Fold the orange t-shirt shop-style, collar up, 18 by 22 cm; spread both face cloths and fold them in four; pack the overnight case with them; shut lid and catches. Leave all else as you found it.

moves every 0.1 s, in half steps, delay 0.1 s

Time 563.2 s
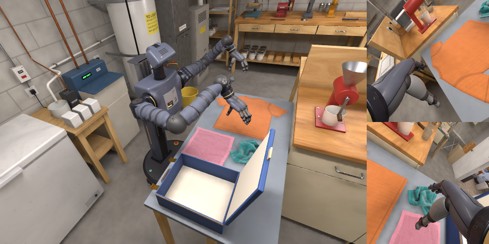C540 R558669449500600500582500442096t515488623i521606624m504606625r487607622l472604602e477646416 L585661575500600500418500558096t515512623i521394624m504394625r487393622l472396602e530667635

hold
R500496500 L500496500
R500488500e500488500 L500488500e500488500
R500476500e500476500 L500476500e500476500
R498464500e500464500 L498464500e500464500
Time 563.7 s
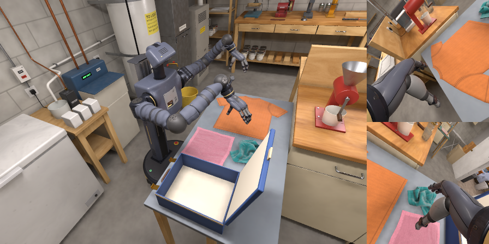C540 R558667449500600500582500442096t515488623i521606624m504606625r487607622l472604602e477645416 L585659575500600500418500558096t515512623i521394624m504394625r487393622l472396602e530665635

R498454500e500458500 L498454500e502458500
R500448500e500452502 L500448500e504452498
R500454500e500456502 L500454500e502456500
R500462500e500464500 L500462500e500462500
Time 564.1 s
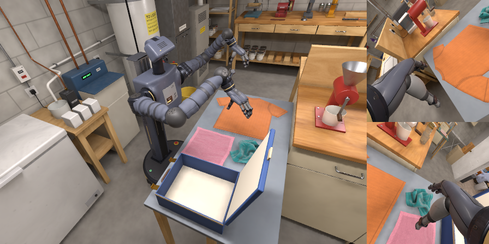C540 R558657449500600500582500442096t515488623i521606624m504606625r487607622l472604602e477636416 L585649575500600500418500558096t515512623i521394624m504394625r487393622l472396602e530657635

R500462500e500464500 L500462498e500462500
R500462500e500462500 L500462498e500462500
R498464500e500462498 L498464500e500464500
R498458500e500458498 L498458500e500460500
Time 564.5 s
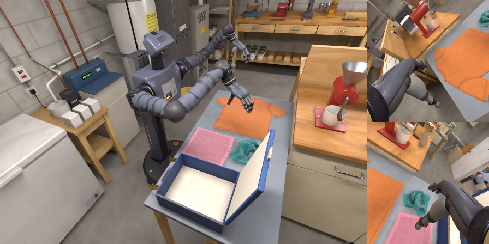C540 R558648450500600500582500442096t515488623i521606624m504606625r487607622l472604602e477625416 L585640575500600500418500558096t515512623i521394624m504394625r487393622l472396602e531646635

R500456498e500456500 L500456500e500456500
R500460498e500460500 L500460500e500458500
R500462500e500462500 L500462500e500462500
R500462500e500460500 L500460500e500462500
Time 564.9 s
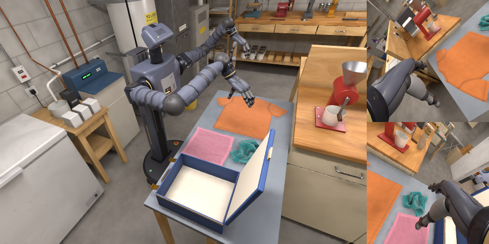C540 R558640449500600500582500442096t515488623i521606624m504606625r487607622l472604602e477619416 L585632575500600500418500558096t515512623i521394624m504394625r487393622l472396602e531639635

R500460500e500460500 L500458500e500460500
R498460500e500460500 L500460500e500460500
R498460500e500460500 L500460500e500460500
R500462500e500462500 L500462500e498462500
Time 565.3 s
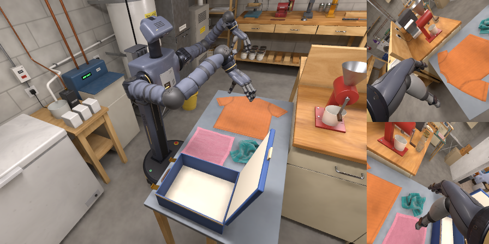C540 R558631449500600500582500442096t515488623i521606624m504606625r487607622l472604602e477610416 L585623575500600500418500558096t515512623i521394624m504394625r487393622l472396602e531631635

R500466500e500464498 L498466500e496464502
R500474500e500470498 L498476498e494470503
R500486500e500482498 L500486498e498482502
L500496500
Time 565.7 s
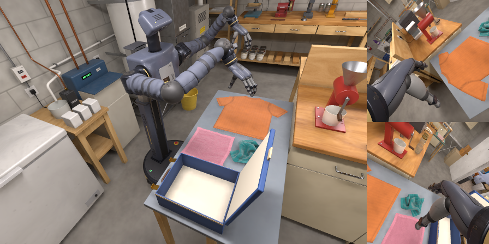C540 R558625449500600500582500442096t515488623i521606624m504606625r487607622l472604602e477602416 L585617575500600500419500558096t515512623i521394624m504394625r487393622l472396602e530623635

hold
hold
hold
hold
B497500496
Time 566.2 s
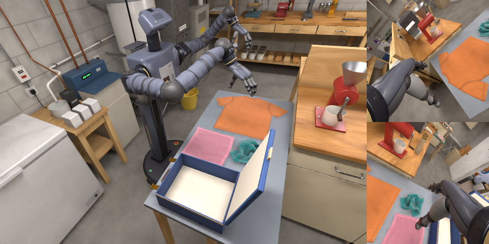C540 R558625449500600500582500442096t515488623i521606624m504606625r487607622l472604602e477602416 L585617575500600500418500558096t515512623i521394624m504394625r487393622l472396602e530623635

B489500487
B479500473
R492496499 L494496501 B468501460
B459502448
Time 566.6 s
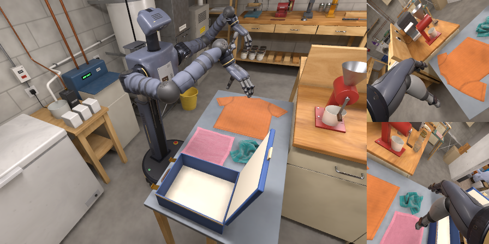C540 R553626448499600500579500439096t515488623i521606624m504606625r487607622l472604602e470602417 L584617572500600500421500561096t515512623i521394624m504394625r487393622l472396602e530623635

R490496499 L492496499 B451503439
B446503432
B441504428
B439504424
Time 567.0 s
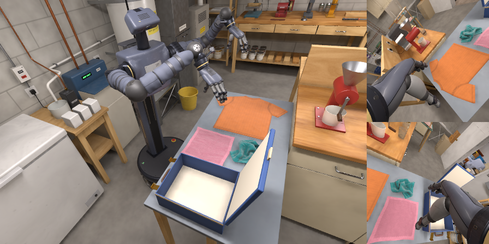C540 R520625441500600500568500426096t515488623i521606624m504606625r487607622l472604602e433602426 L573617558500600500433500574096t515512623i521394624m504394625r487393622l472396602e532622630

L498498502 B438504424
R498498502 B440504426
B443504430
B449503437
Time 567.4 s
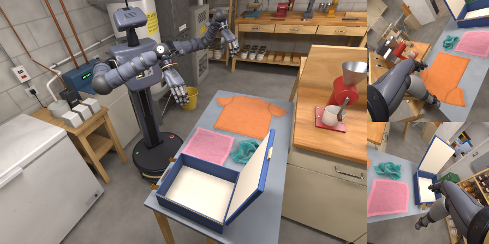C540 R478625443500600500549500413096t515488623i521606624m504606625r487607622l472604602e390602447 L556616545500600500451500587096t515512623i521394624m504394625r487393622l472396602e532622624

L504502500 B456503447
B464502457
R506502497 B474501469
L504502500 B485501483
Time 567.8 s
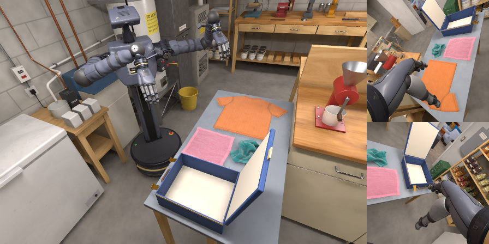C540 R447625451500600500534500406096t515488623i521606624m504606625r487607622l472604602e362602469 L541616538500600500467500594096t515512623i521394624m504394625r487393622l472396602e532622619

hold
R506502495 L506502497 B499501504
B500501512
B500501521
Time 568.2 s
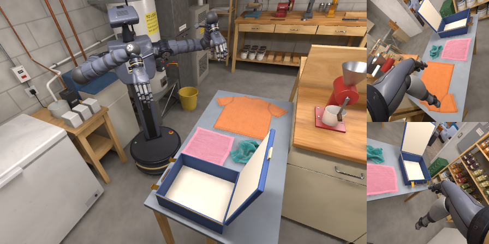C540 R443625453500600500531500405096t515488623i521606624m504606625r487607622l472604602e358602474 L540617538500600500469500595096t515512623i521394624m504394625r487393622l472396602e531623619

L499498506 B500501529
R500498504 B500501538
B500501545
R504502500 B500501551
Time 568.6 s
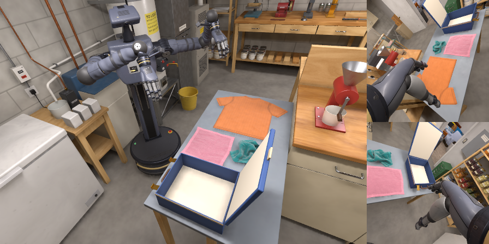C540 R454625458500600500539500408096t515488623i521606624m504606625r487607622l472604602e368602471 L543616551500600500461500592096t515512623i521394624m504394625r487393622l472396602e528623631

L500500502 B500501557
B500501564
B500501569
R500498502 L500500502 B500501573
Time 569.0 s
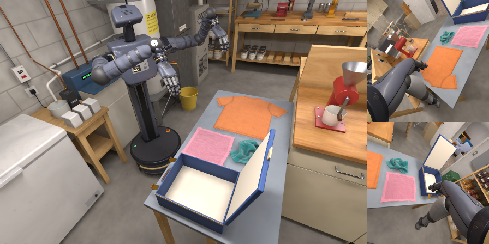C540 R479625471500600500556500417096t515488623i521606624m504606625r487607622l472604602e395602468 L548617580500600500444500583096t515512623i521394624m504394625r487393622l472396602e516623659

B500501577
B499501580
B499501582
R498498502 L498498502 B499501583
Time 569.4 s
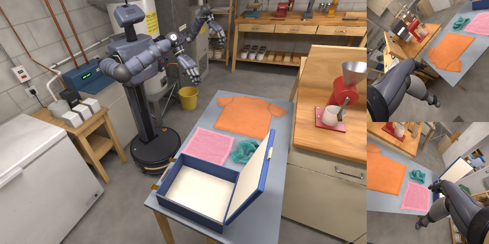C540 R501625491500600500572500430096t515488623i521606624m504606625r487607622l472604602e416602470 L547617611500600500428500570096t515512623i521394624m504394625r487393622l472396602e502623679

B500501584
B500501584
B499501583
B499501580
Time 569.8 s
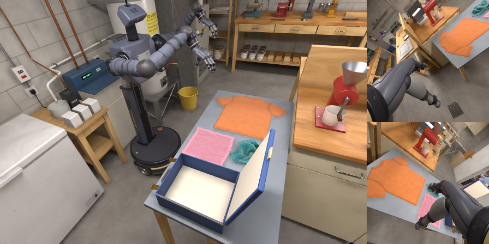C540 R523625520500600500587500450096t515488623i521606624m504606625r487607622l472604602e445601479 L537617648500600500413500550096t515512623i521394624m504394625r487393622l472396602e476623702

B499501578
B499501574
B499501570
B499501565
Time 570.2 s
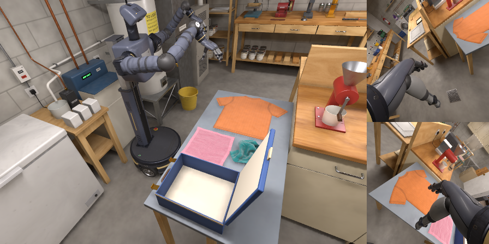C540 R535625552500600500596500472096t515488623i521606624m504606625r487607622l472604602e469601493 L519617679500600500404500528096t515512623i521394624m504394625r487393622l472396602e448623718

B499501559
L500500498 B499501552
R498500496 B499501546
B499501539
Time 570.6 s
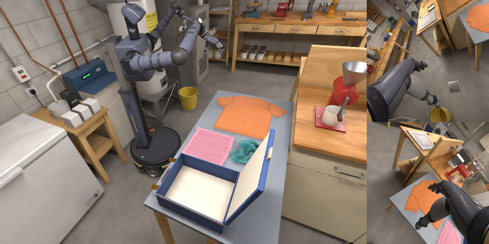C540 R539625577500600500599500489096t515488623i521606624m504606625r487607622l472604602e485601508 L501617700500600500401500511096t515512623i521394624m504394625r487393622l472396602e424623725

L502498496 B499502532
R502500498 B500502523
B500502515
R502500496 L502500498
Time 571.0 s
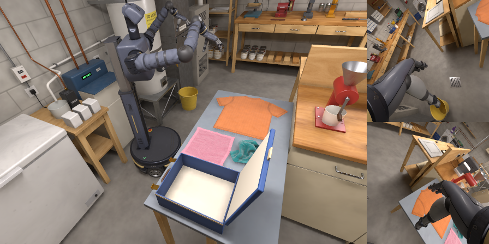C540 R540625591500600500600500499096t515488623i521606624m504606625r487607622l472604602e493602517 L489617709500600500400500501096t515512623i521394624m504394625r487393622l472396602e410623727

B504502496
B515501484
B528501468
R510506499 L512504499 B541499448
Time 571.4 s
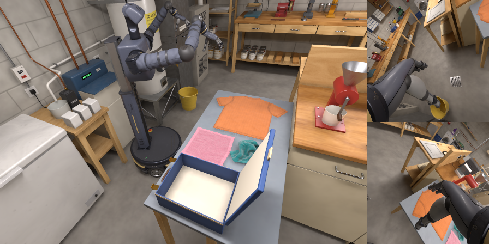C540 R541624592501600500600499500096t515488623i521606624m504606625r487607622l472604602e496602518 L489616710501600500400501500096t515512623i521394624m504394625r487393622l472396602e411623727

R513508494 L517504494 B551498434
R511506489 B558496427
B563495425
B565495424
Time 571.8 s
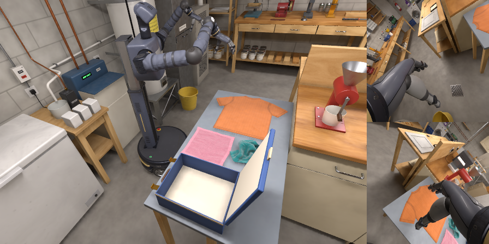C540 R562625570500600500599500486096t515488623i521606624m504606625r487607622l472604602e505602503 L528617694500600500401500514096t515512623i521394624m504394625r487393622l472396602e451622723

B565494427
B561494431
B555495440
B547496452
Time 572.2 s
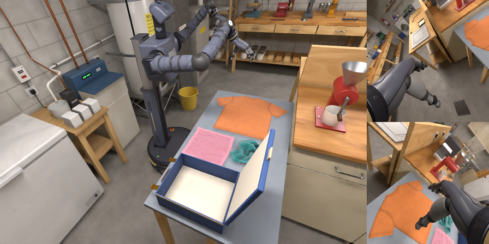C540 R582625535500600500594500466096t515488623i521606624m504606625r487607622l472604602e512602480 L574617663500600500406500534096t515512623i521394624m504394625r487393622l472396602e505622707

B536497463
R493494507 B523497476
B510498490
R493494509 L491498509
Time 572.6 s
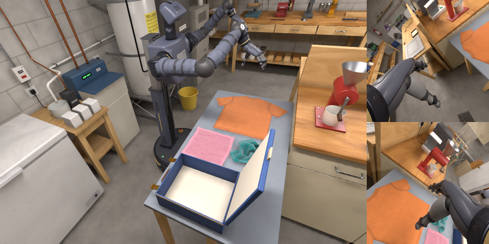C540 R590625512500600500589501455096t515488623i521606624m504606625r487607622l472604602e515602467 L598617640499600500411499545096t515512623i521394624m504394625r487393622l472396602e534622692

hold
hold
hold
R504504496 L504500496
